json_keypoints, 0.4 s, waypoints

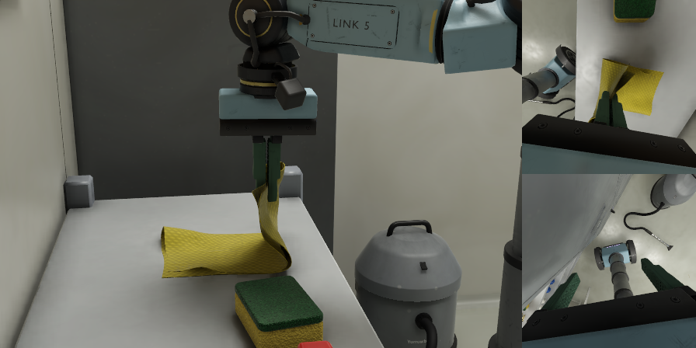R 357 12 1293, 0 0 -100, 0 -100 0, 110. L 193 551 1046, 1 2 -100, 75 66 2, 2. Camera -294 1190 1314, 59 -76 -29, -79 -61 -1
{"right": {"points": [356.4, 11.6, 1413.2, 356.5, 76.6, 1293.2, 356.5, -53.4, 1293.2]}, "left": {"points": [192.3, 549.3, 1165.5, 201.4, 558.5, 1045.7, 184.7, 543.9, 1045.4]}}

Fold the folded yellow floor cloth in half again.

{"right": {"points": [356.9, 11.7, 1413.1, 356.9, 76.7, 1293.1, 356.9, -53.3, 1293.1]}, "left": {"points": [252.0, 596.1, 1144.9, 239.4, 586.6, 1025.5, 224.4, 574.2, 1029.8]}}
